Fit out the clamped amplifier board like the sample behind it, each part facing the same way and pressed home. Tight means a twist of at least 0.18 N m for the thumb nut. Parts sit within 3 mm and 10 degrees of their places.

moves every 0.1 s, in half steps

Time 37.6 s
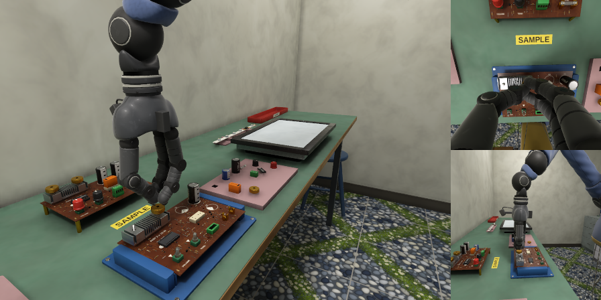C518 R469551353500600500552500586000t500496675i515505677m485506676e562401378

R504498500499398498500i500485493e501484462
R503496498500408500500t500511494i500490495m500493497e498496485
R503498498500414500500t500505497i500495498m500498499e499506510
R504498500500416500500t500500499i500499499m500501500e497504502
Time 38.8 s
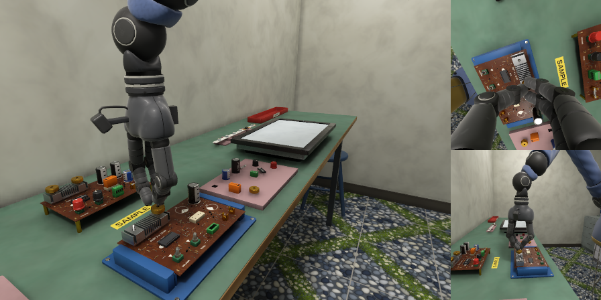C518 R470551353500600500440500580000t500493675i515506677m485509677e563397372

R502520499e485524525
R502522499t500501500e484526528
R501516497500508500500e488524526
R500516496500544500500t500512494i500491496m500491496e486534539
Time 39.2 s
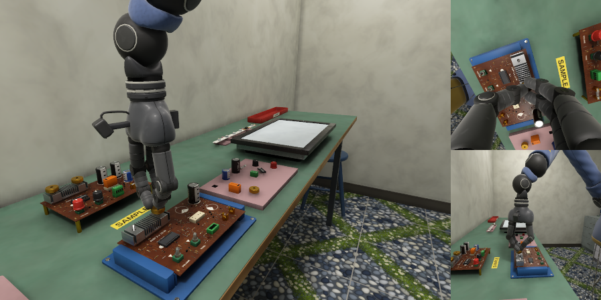C518 R470553353500600500442500581000t500493675i515505677m485508677e561401377

R500516496500586500500t500524487i500482491m500482491e484542551
R498516497500608500500t500530481i500476487m500476487e485546556
R499514494500614500500t500526485i500479490m500480491
R497514495501614502500t500524486m500482491
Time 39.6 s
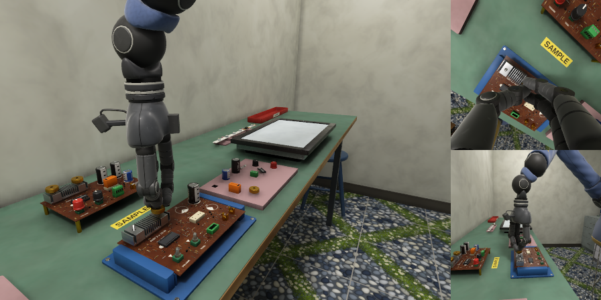C518 R470553353500600499506501600000t500498673i515503675m485505675e560407388

R498514497501614502500t500525486i500479490
R496514498501614502500t500525485m500481491
R496514498498612501500t500526484i500478489m500481490e486552546
R497514499498610501500m500480490
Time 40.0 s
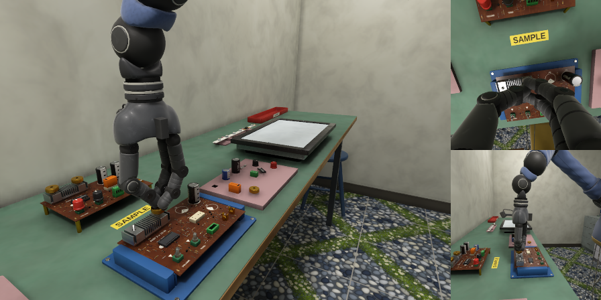C518 R469553354500600500576501565000t500498673i515504676m485505676e559416398

R497514499500610500500t500527483i500477488m500479489
R499514498501610502500
R500514500501610502500e488550535
R500514500501610502500e487550533
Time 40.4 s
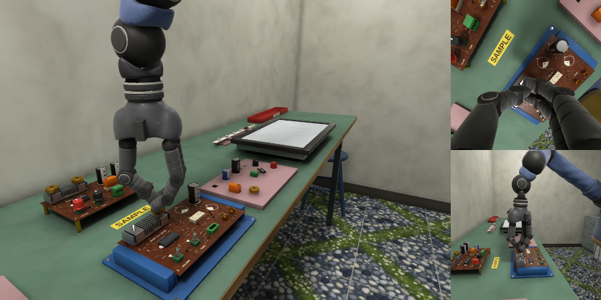C518 R469553354499600500600501492000t500498673i515504676m485505676e557425406

R500514500500606500500e488550531
R502514499498598501500e492536521
R502514499498592501500e493530516
R502514499501594502500e492536519
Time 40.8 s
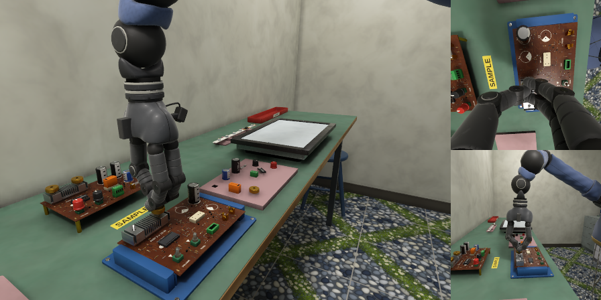C518 R469553355500600500570500429000t500498673i515504676m485505676e556430410

R503514498501600502500e491546524
R503514498500604500500e490550527
R503514498498604501500i500477488e489550525
R505514497500606500500e490550522
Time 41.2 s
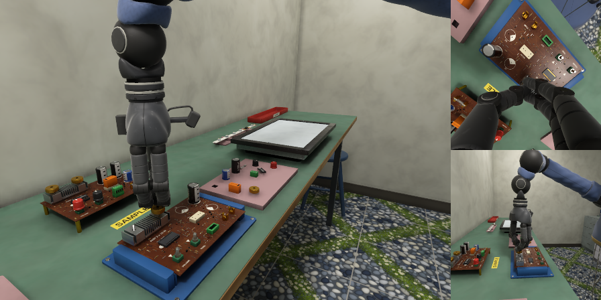C518 R470554355500600500506500400000t500499673i515504676m485505676e555438415

R505512497501606502500e491548520
R506512494501604502500e492546519
R506512494501604502500e491546517
R505512492498606501500e493542516
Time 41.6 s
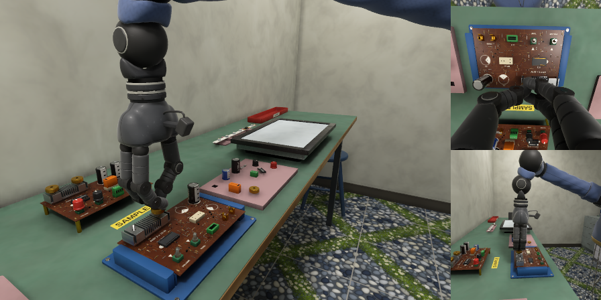C518 R470554355500600500436500423000t500499673i515504676m485505676e554445418

R505512492498604501500
R505512492501598502500e491536508
R504512491501592502500e491522501
R504512491500590500500e494518501
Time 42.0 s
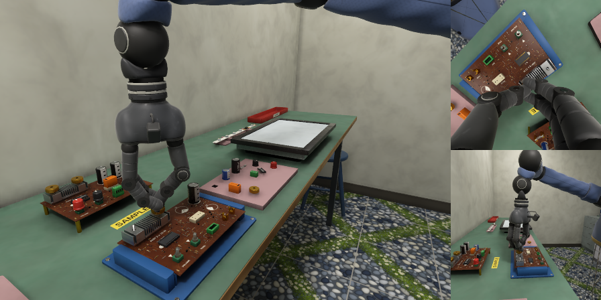C518 R471554355500600500401500483000t500499673i515504676m485505676e554450420

R502512492500590500500e492526502
R501512490500590500500e495506496
R501512490500570500500t500525483e498492492
R500512493500536500500
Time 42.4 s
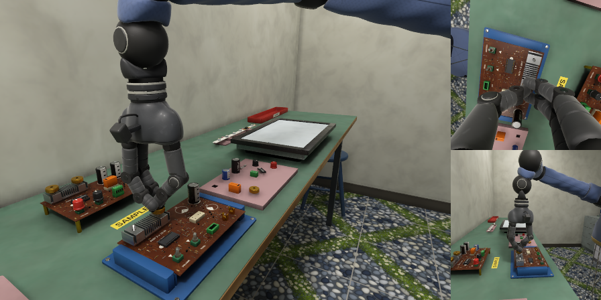C518 R471554354500600500409500541000t500499673i515504676m485505676e554449420

hold
hold
R500496493e501478490
R501482495502494499500e508452481
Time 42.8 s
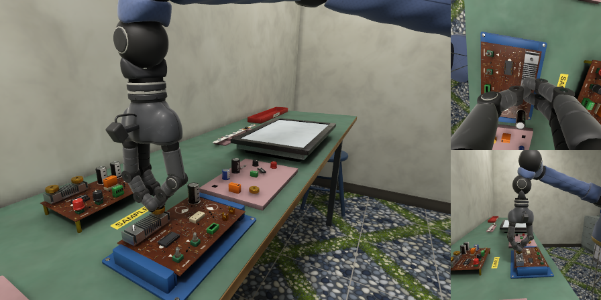C518 R471553354500600499411501545000t500499673i515504676m485505676e554448419

R501480495502460499500e509448480
R502486499500422500500e510458485
R501494502500400500500e508464486
R502498503501396497500
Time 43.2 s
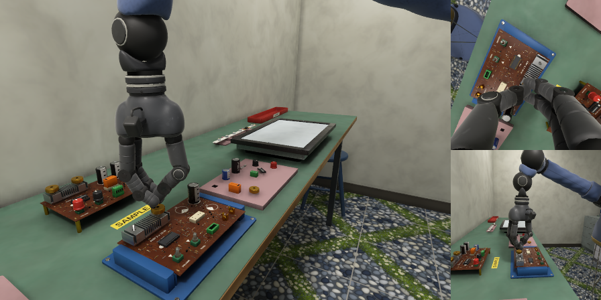C518 R471551354500600500400500500000t500499673i515504676m485505676e556437415

R501498502501396497500
R498500501499398498500e506468483
R498498501500396500500t500522486i500480490m500482491
R499496498500402500500t500517489i500484492m500486493
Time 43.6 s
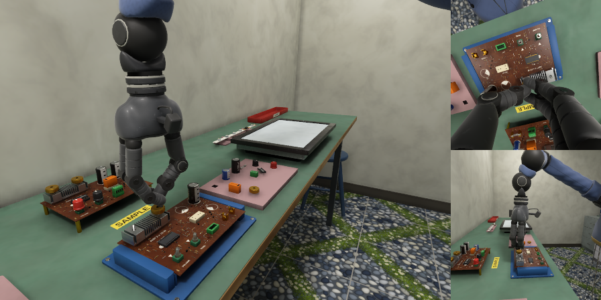C518 R471551355500600500427500432000t500499673i515504676m485505676e557430411

R499498498502410499500t500511493i500488495m500491496
R498500501501412497500t500506496i500493497m500495498
R497498499499406498500t500501498i500498499m500501500
R497498499499398498500t500495501i500503501m500505502
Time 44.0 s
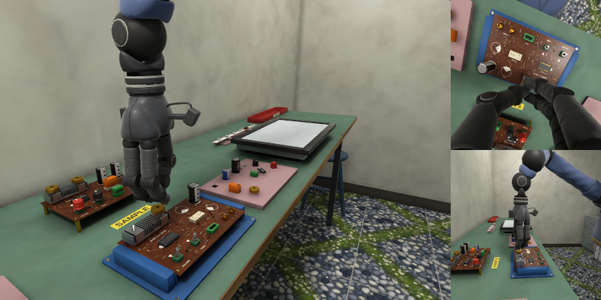C518 R470551355500600500484500401000t500496674i515504677m485506676e558424407

R496498498500394500500
R496498498502392499500t500496501i500503501e503466466
R498498497502392499500
R498498497499392498500e504464460
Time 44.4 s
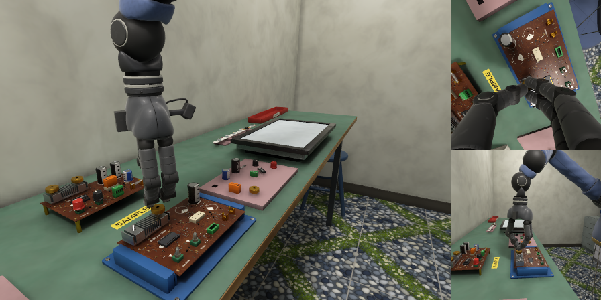C518 R470551355500600500557500418000t500492674i515507677m485510678e559417400

R498498497499392498500t500508496i500494497m500493497
R500498496500392500500t500521489i500483492m500483492
R500498496500390500500t500529482i500476487m500476487e503466454
R501498495501386497500t500523486i500481490m500482491
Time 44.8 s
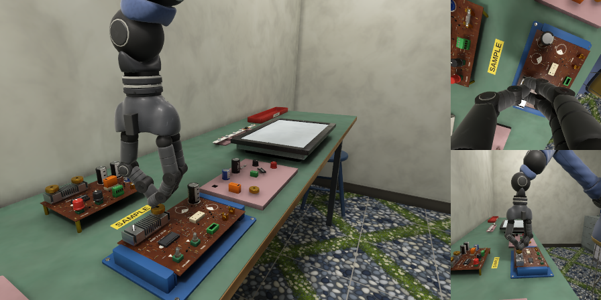C518 R469551354500600500599500483000t500497672i515504676m485505676e561409391

R501496495502386499500t500516490i500486493m500487494
R501498495500388500500t500510493i500490495m500492496e503470451
R502498496499388498500t500504497i500495498m500497499
R502498496499392498500t500499499i500499500m500501500
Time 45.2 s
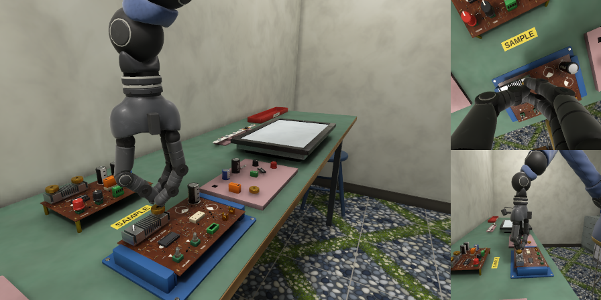C518 R469551353500600500580500561000t500496672i515505676m485505676e562402379

R502498496499402498500t500494502i500504502m500506502
R503496498500412500500m500505502e501488471
R503498498500416500500e498500497
R504498500500416500500t500504499i500497499m500497499e499502498
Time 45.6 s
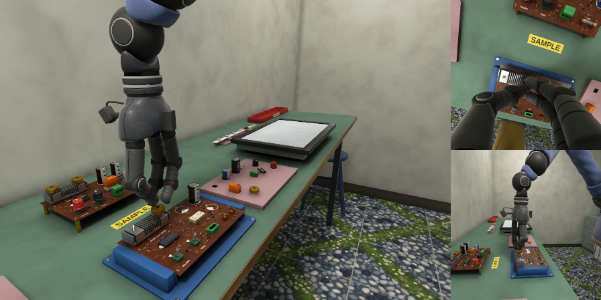C518 R470551353500600500525500597000t500491674i515508678m485510678e562398373

R504498500499414498500t500518491i500486493m500486493e498504504
R503496498502414499500t500529483i500476487m500477488e498504504
R502496499502414499500t500524485i500479488m500481490e497504507
R504498500499416498500t500517490i500484492m500486493e497504502
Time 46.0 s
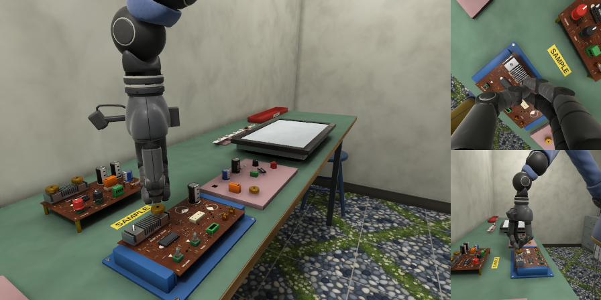C518 R470551353500600500464500593000t500498672i515504676m485505675e563398373

R504506500499440498500t500511494i500489495m500491496e494510506
R502518499500472500500t500505497i500494497m500496498e488520514
R501522497t500500499i500498499m500500501e483526522
R499516498t500494502i500503501m500504502e486524527
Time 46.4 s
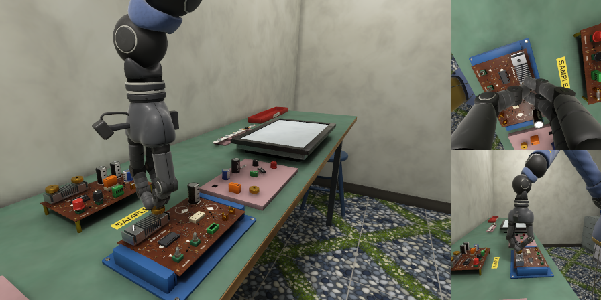C518 R470553353500600500440500580000t500496672i515504676m485506676e562400375

R501514497500530500500t500494502i500504502m500505502e486536546
R500514496500568500500i500505503e486544558
R500514496500594500500
R498514497500608500500t500500501i500503502m500503502
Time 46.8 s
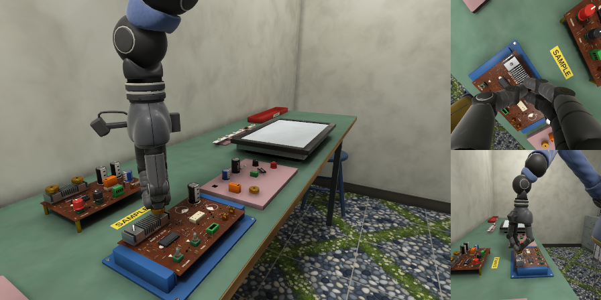C518 R470554353500600500475500597000t500492673i515504675m485507675e560406385

R497514495500614500500t500513495i500493498m500493498
R498514497499612503500t500524487i500483492m500483492
R498514497499610503500t500528483i500479489m500479489
R498512497498610501500t500526484m500480490
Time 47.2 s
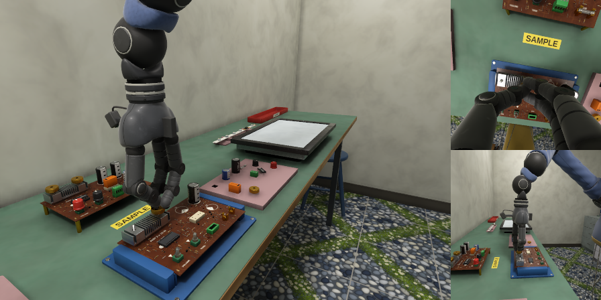C518 R470554354499600500551501586000t500497672i515503675m485505675e559414396

R495512496500610500500i500479489e485550537
R496512498500610500500t500526484m500480490e485548533
R496512498501610502500i500478489
R497512499499610503500
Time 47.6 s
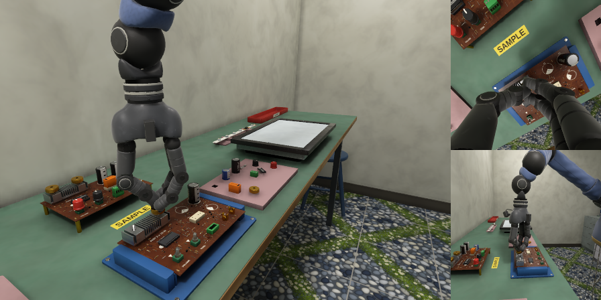C518 R469554354500600500597500525000t500498672i515503675m485505675e557423404

R500512500498610501500t500525484i500478489m500480490
R500512500498610501500t500520488i500482492m500484493e490548530
R500512500500604500500t500515491i500487494m500489495e490532515
R502512499501596502500t500509495i500492497m500493498e492530514
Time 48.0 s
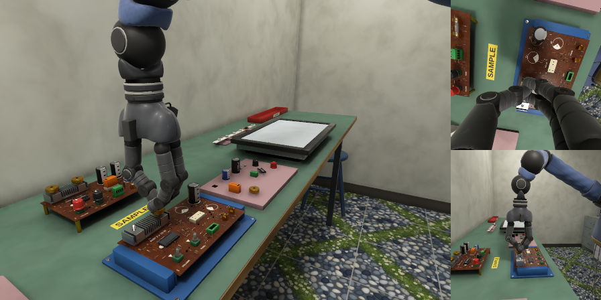C518 R469554355500600500587500451000t500498672i515504675m485506675e556430409

R502512499501594502500t500504497i500496499m500498499e492538521
R502512499500598500500t500498500i500501501m500502501e491546524
R503512498498602501500t500495502i500505503m500506503e491548524
R503512498499604503500t500495502i500506503e495546526
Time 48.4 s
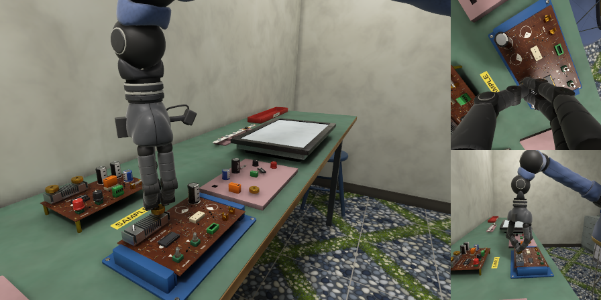C518 R470554355500600500536500407000t500495673i515503675m485506675e556436414

R505512497501606502500t500499500i500502501m500502501
R505512497500606500500t500502500i500501501m500501501
R506512494500606500500t500502501i500501502m500502502
R506512494500606500500m500502502e492542514
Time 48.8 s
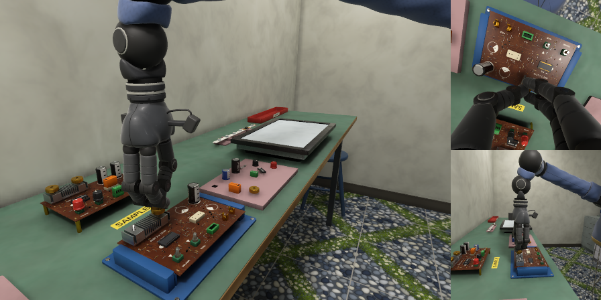C518 R470554355500600500463500407000t500494673i515503675m485506675e555444418

R505512492500604500500t500502501e491542512
R505514492501602502500t500503500i500500501m500501501e491542512
R505514492501600502500i500499500m500499500e493536511
R504514491498596501500t500503499e497506499
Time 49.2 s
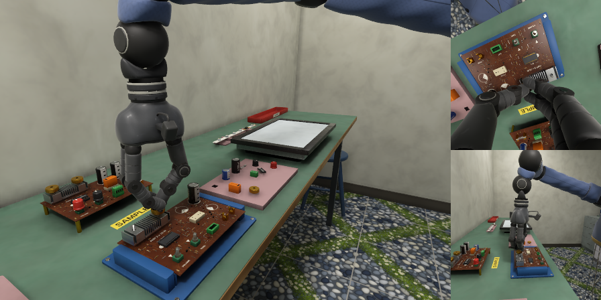C518 R471554355500600501411500455000t500495674i515504676m485507676e554450420

R502514492498592501500t500504499i500497500e500502500
R502514492500594500500t500505498i500497499m500497499e495520503
R501514490500600500500t500506498i500496499e491538508
R501514490501594502500t500507498i500495499m500496499e491540508
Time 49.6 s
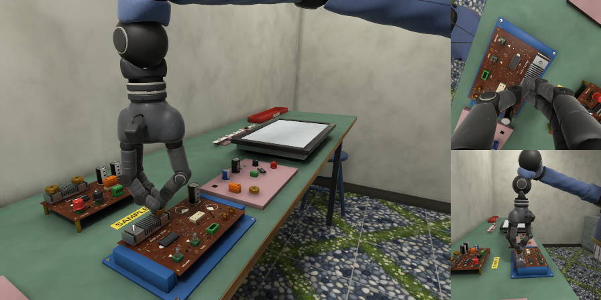C518 R471554354500600500402500521000t500496674i515504676m485507676e553451420

R499514491501560502500t500506499i500496499m500497499e494528506
R500514493t500502500i500498500m500500501
hold
Ri500498500
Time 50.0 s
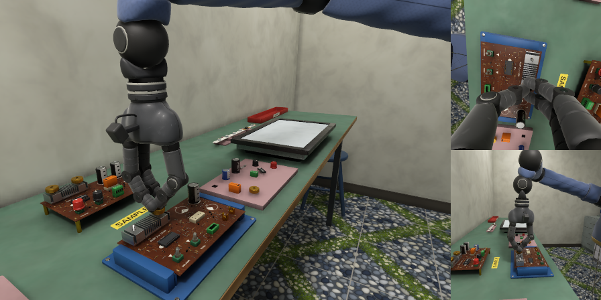C518 R471554354500600500411500545000t500496674i515504677m485507677e553453420

R500510496
R501496495t500502500e503480493
R501484495499492498500e509454488
R501482497500456500500t500501500i500498499m500500499e510450485
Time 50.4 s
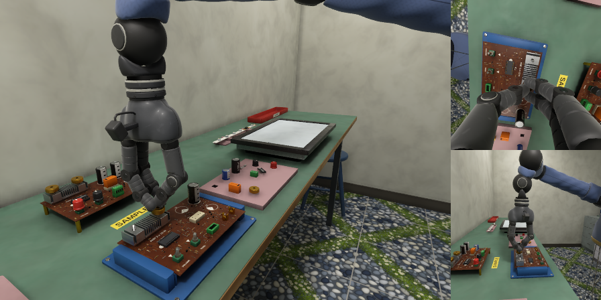C518 R471552354501600500408501540000t500496675i515505678m485508678e554448419

R502488499500420500500t500499500i500499499m500500499e511460491
R503496501499400498500t500499500i500498499m500499499
R499498503501396497500t500502499i500496499m500497499
R499498503501396497500t500505498i500495498m500495498e505470485
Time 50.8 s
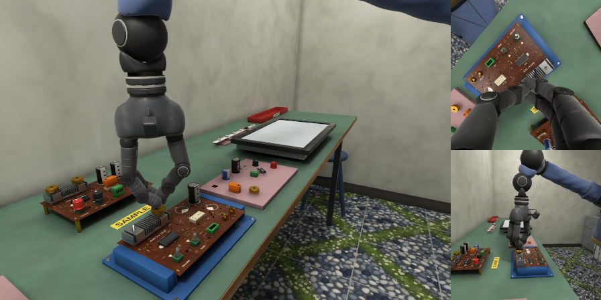C518 R471551354500600500404500471000t500496675i515505678m485508677e555440416

R498498501500396500500i500495498
R500498500500398500500t500503499i500496498m500498499e507466484
R500498500501398497500t500498501i500501500m500501501
R497498499501398497500t500497501
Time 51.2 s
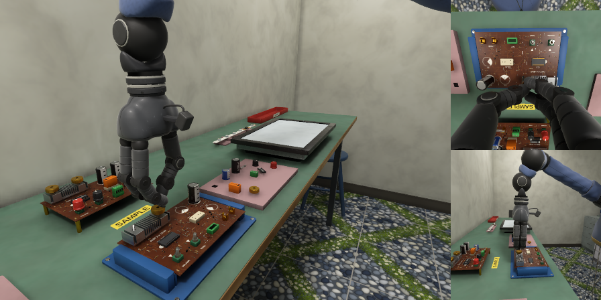C518 R471551355500600500449500414000t500495675i515506678m485508677e557433413

R497498499499400498500e504468479
R498500501500404500500t500498500
R497496499500408500500e502484487
R498498497500406500500m500499499
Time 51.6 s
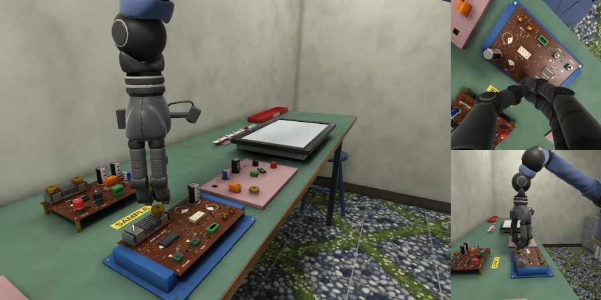C518 R470551355500600500516500401000t500494675i515505678m485508678e558426409

R496498498502400499500
R498498497502394499500e501466467
R499498494501392497500
R498498497499392498500e503462463
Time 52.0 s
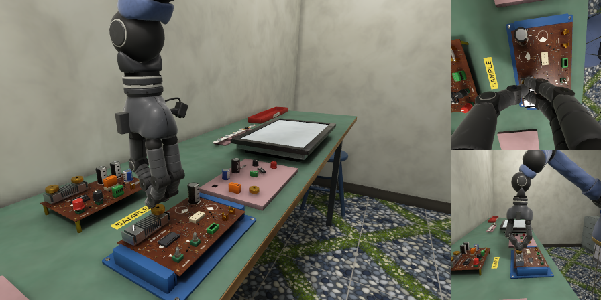C518 R469551354500600500579500439000t500494675i515505678m485508677e559420403

R499498498499392498500
R501498497500392500500i500501500
R501498495500392500500
R500498496500390500500e503464451
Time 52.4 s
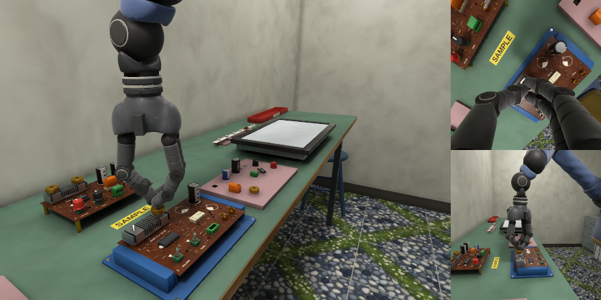C518 R469551354500600500599500513000t500494675i515506677m485508677e560412395

R501498495501386497500
R504496495501386497500
R502496496500388500500t500499500
R503498498500388500500e505472450
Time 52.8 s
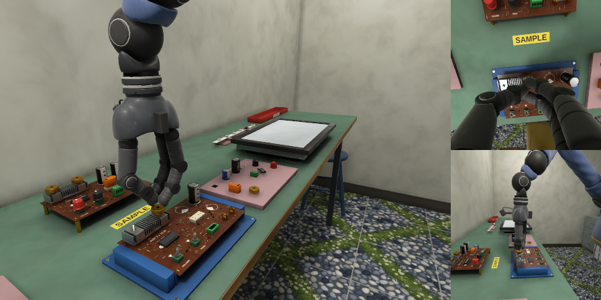C518 R469551353500600500558500581000t500494675i515506678m485508677e561404383

R503498498499390498500
R503498498499400498500
R503498498500410500500
R504498500500414500500e499498494
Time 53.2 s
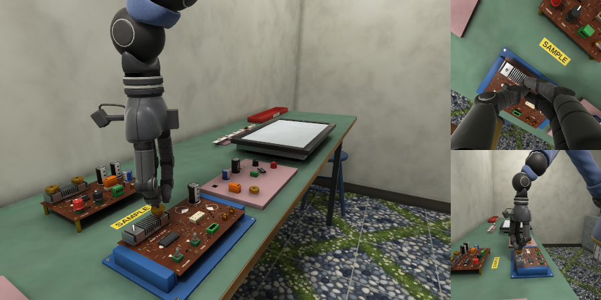C518 R470551353500600500491500600000t500494675i515506678m485508677e562398373

R504498500500416500500e498502501
R503498501499416498500e498506508
R503502498502430499500e492510507
R502512499502462499500
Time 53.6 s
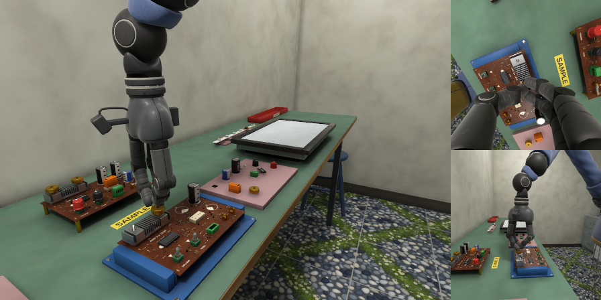C518 R471552353500600500442500581000t500494675i515506678m485508677e562398374

R501520497500488500500e485524521
R501520497e485528530
R501516497500522500500t500504499i500497499m500497499e487530536
R500516496500564500500t500516492i500487494m500488494
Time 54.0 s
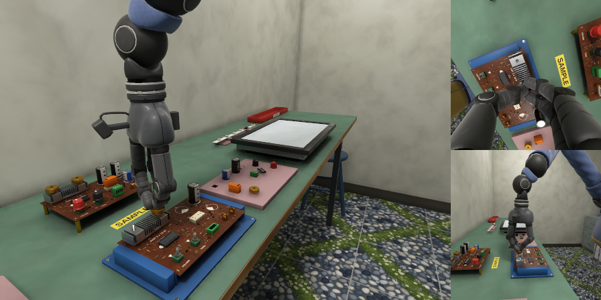C518 R470553353500600500449500586000t500494674i515505677m485507677e561402378

R500516496500598500500t500527484i500478489m500479489
R498516497498612501500t500527483i500477488m500478489
R497514495498614501500t500526484
R497514495500614500500t500527484i500478489
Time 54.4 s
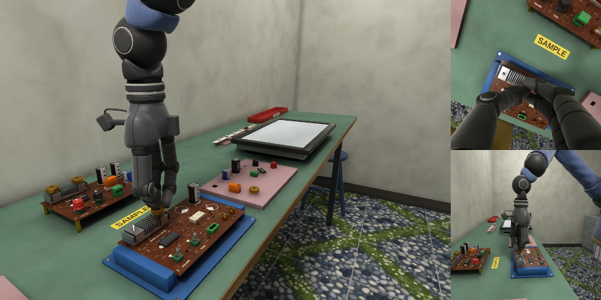C518 R470554353500600499525501597000t500497673i515503675m485505675e560409390

R496514498500616500500e484550543
R496514498501614502500
R497514499501612502500i500477488m500479489
R497514499501610502500t500526483
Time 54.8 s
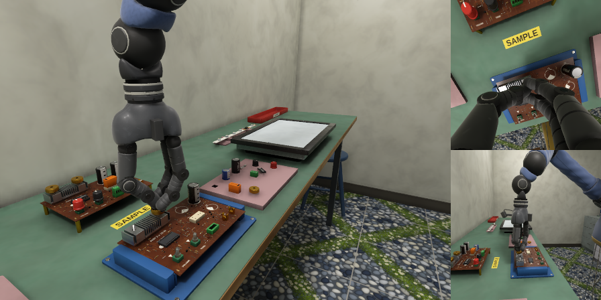C518 R469554354500600500587500550000t500498673i515504676m485505676e558417399

R498514501500610500500
R500514500500610500500e488552538
R500514500499610503500e488550535
R500514500501610502500e490552534
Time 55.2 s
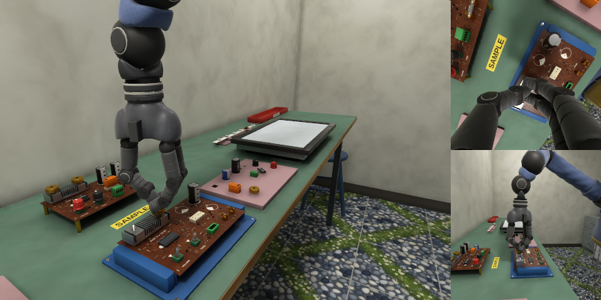C518 R469554354499600500597501474000t500498673i515504676m485505676e557426407

R502514499500604500500e490540522
R502514499500596500500e490532515
R502514499501592502500e493534520
R504514500501598502500e492544526
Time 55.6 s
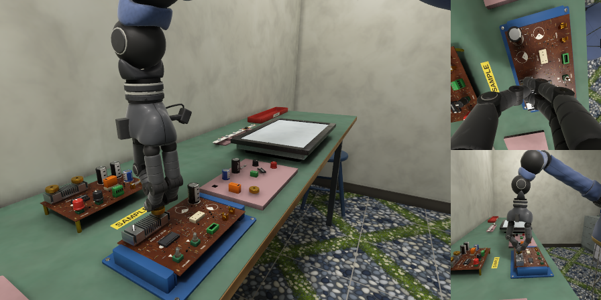C518 R469554355499600500559501419000t500498673i515503676m485505676e556432411

R504514500498602501500e492546526
R503514498498606501500
R505514497500606500500
R505512497500606500500
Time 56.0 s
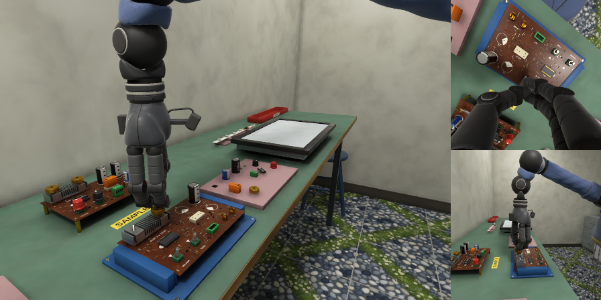C518 R470554355500600500488500401000t500498673i515503676m485505676e555439415

R506512494501606502500e492544519
R506512494501606502500e493540516
R506512494500606500500e489546513
R505512492498606501500e490548515
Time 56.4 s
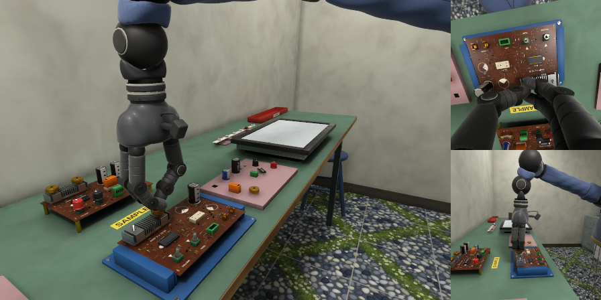C518 R470554355500600500424500436000t500498673i515503675m485505676e554446418

R505512492501602502500e491544512
R505512492501596502500e496510500
R504512491500592500500e497498495
R504512491500594500500e496514500
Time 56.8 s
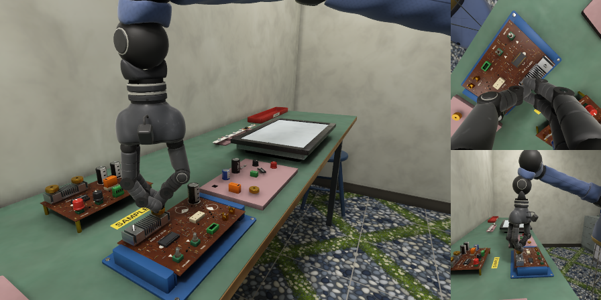C518 R471554355500600500400500498000t500498673i515503675m485505676e554448419

R501512490498600501500e493534509
R501512490498590501500
R502512492500552500500
R500512493502518499500
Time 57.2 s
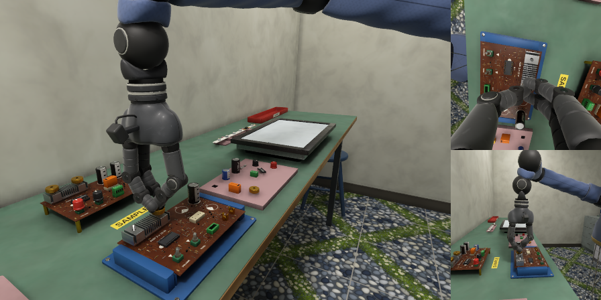C518 R471554354500600500411500545000t500498673i515503675m485505676e553452421

hold
hold
R501496495e504482495
R503482493500494500500e509454488
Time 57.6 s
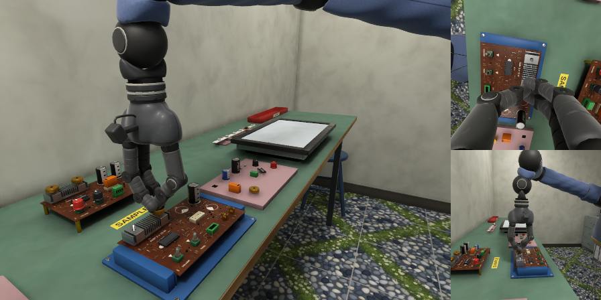C518 R471554354500600500411500545000t500498673i515504676m485505676e553451420

R505480492500460500500e511450487
R509486495500422500500e510460489
R509496499499402498500e509470492
R505498504501398497500e508470490
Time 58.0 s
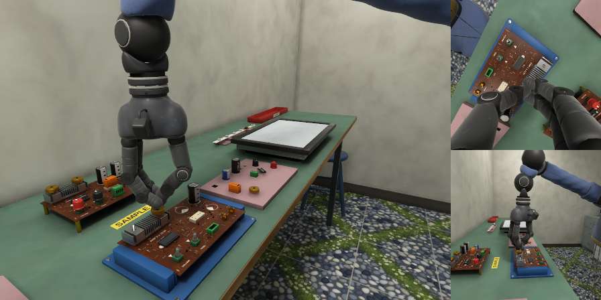C518 R472552353500600500400500492000t500498673i515504676m485505676e555441417

R501498506501396497500
R500500504501396497500e507470489
R499498505499396498500t500522486i500480490m500482491
R499498505500396500500t500517489i500484492m500487493e507466484
